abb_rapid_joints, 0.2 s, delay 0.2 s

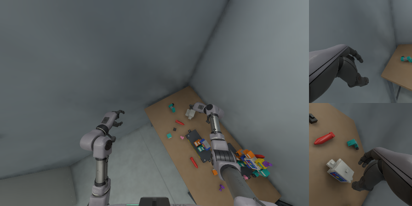R joints 17 18 62 54 -55 -92, 545 -365 108, 31 -15 -94, 46 89 1, 58, tips 15 10 124, 24 83 125, 5 83 125, -11 40 66, -27 38 60. L joints -21 3 136 19 -59 0, 403 214 329, 30 -29 -91, -94 7 -33, 31, tips 15 -14 125, 23 -78 126, 5 -44 74, -11 -40 66, -27 -38 60. Torso joints 670. Base. Head 0 66. Camera 219 0 980, 41 0 -91, 0 -100 0
T_ROB_R: MoveAbsJ [17.5,18.4,62.0,53.9,-55.4,-92.2], vmax, fine, tool0;
T_ROB_R: g_MoveTo 57.7;
T_ROB_R: Set_thumb [15.1,10.3,124.4];
T_ROB_R: Set_index [23.8,83.1,125.2];
T_ROB_R: Set_middle [5.0,82.9,125.3];
T_ROB_R: Set_ring [-11.3,40.0,66.3];
T_ROB_R: Set_little [-27.1,37.9,59.9];
T_ROB_L: MoveAbsJ [-20.6,3.4,135.9,19.2,-59.0,0.2], vmax, fine, tool0;
T_ROB_L: g_MoveTo 31.5;
T_ROB_L: Set_thumb [15.1,-14.4,124.5];
T_ROB_L: Set_index [23.3,-78.3,125.7];
T_ROB_L: Set_middle [5.0,-43.6,74.3];
T_ROB_L: Set_ring [-11.3,-40.4,66.1];
T_ROB_L: Set_little [-27.1,-37.9,59.7];
Set_torso [669.8];
Set_base [0.0,0.0,0.0];
Set_head [0.1,66.0];

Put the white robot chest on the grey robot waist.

T_ROB_R: MoveAbsJ [18.6,18.1,57.9,55.4,-53.7,-95.5], vmax, fine, tool0;
T_ROB_R: g_MoveTo 58.1;
T_ROB_R: Set_thumb [15.1,9.7,124.5];
T_ROB_R: Set_index [23.9,83.2,125.3];
T_ROB_R: Set_middle [5.0,83.1,125.4];
T_ROB_R: Set_ring [-11.3,40.0,66.8];
T_ROB_R: Set_little [-27.1,37.9,60.0];
T_ROB_L: g_MoveTo 31.9;
T_ROB_L: Set_thumb [15.1,-13.8,124.5];
T_ROB_L: Set_index [23.1,-78.4,125.7];
T_ROB_L: Set_middle [5.0,-43.6,74.4];
T_ROB_L: Set_ring [-11.5,-40.3,66.2];
T_ROB_L: Set_little [-27.4,-37.9,59.8];
Set_base [0.0,-0.1,0.0];
